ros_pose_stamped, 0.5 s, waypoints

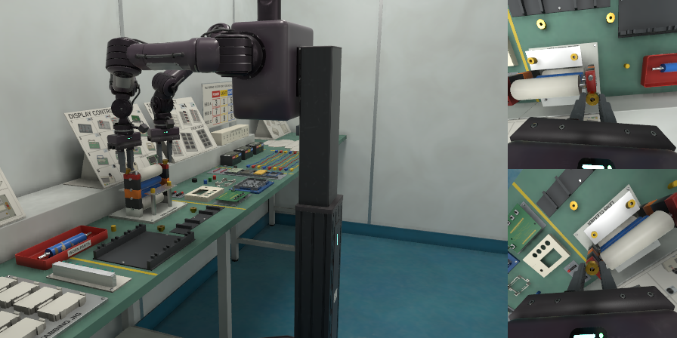R 516 -109 181, 0 0 -100, 57 82 0, 25. L 555 69 182, 0 0 -100, 18 98 0, 23. Base. Camera -420 1302 525, 37 -90 -22, -93 -38 -1
right_pose: {position: {x: 0.5160, y: -0.1088, z: 0.1814}, orientation: {x: 0.300, y: 0.954, z: -0.001, w: 0.000}}
right_gripper: {position: 0.0254}
left_pose: {position: {x: 0.5554, y: 0.0686, z: 0.1820}, orientation: {x: 0.089, y: 0.996, z: 0.000, w: 0.000}}
left_gripper: {position: 0.0228}
base: {forward: 0.0000, left: 0.0000, turn_left: 0.000}

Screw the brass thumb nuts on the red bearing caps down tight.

right_pose: {position: {x: 0.5165, y: -0.1082, z: 0.1816}, orientation: {x: 0.396, y: 0.918, z: -0.002, w: 0.000}}
right_gripper: {position: 0.0121}
left_pose: {position: {x: 0.5555, y: 0.0684, z: 0.1813}, orientation: {x: 0.189, y: 0.982, z: 0.000, w: 0.000}}
left_gripper: {position: 0.0121}
base: {forward: 0.0002, left: -0.0001, turn_left: 0.000}
